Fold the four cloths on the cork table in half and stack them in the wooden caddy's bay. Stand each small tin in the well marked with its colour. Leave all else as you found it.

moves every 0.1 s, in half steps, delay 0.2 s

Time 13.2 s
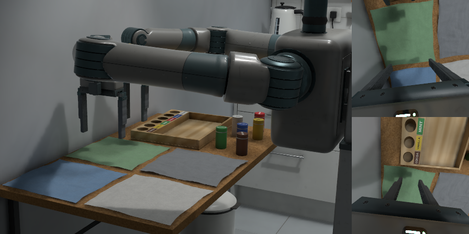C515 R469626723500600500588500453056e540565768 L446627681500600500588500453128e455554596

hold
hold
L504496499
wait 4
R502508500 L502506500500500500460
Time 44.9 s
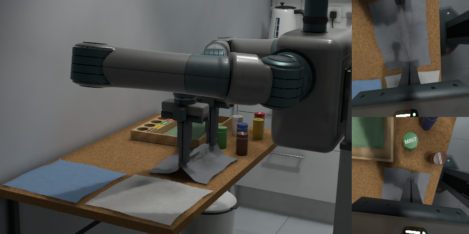C515 R530636692500600500589500454002e548575774 L508636650500600501588500453002e455556586

R501420508 L499420508
R499424510 L499426508
R498430512 L499432510
R495438518 L495438518
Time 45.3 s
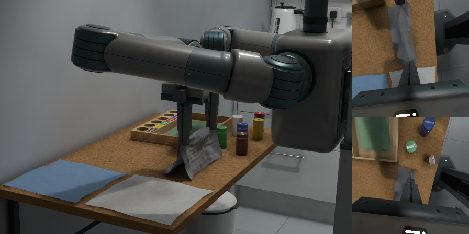C515 R530623693500600500589500454002e548565775 L508624651500600500588500453002e456546586

R494442525502500502500 L494442527
R488446543 L490446543500498502500
R484446558 L486446557
R479446576501500504500 L479446574501498504500
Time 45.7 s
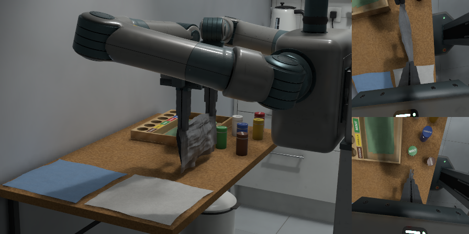C515 R529612697500600500589500454002e552556777 L507613655500600500588500453002e458538587

R475448589503498505500 L477448588503498505500
R472450599503498507500 L474450599503498507500
R471454607503498505500e581484544 L471454605503498507500e518472575
R468460611503498507500e587470541 L468460609503498507500e519476579
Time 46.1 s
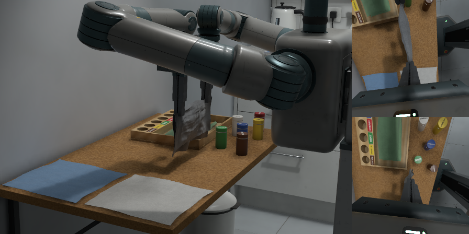C515 R525604710498600501589502454002e562553784 L503605668498600501589502455002e460533596

R468466613505498507500e584472536 L468466611505498507500e521482580
R468474611e574486531 L468474609505498507500e521490582
R468480609505498507500e565502527 L469482605505498507500
R469488607e557512524 L469490603503498507500
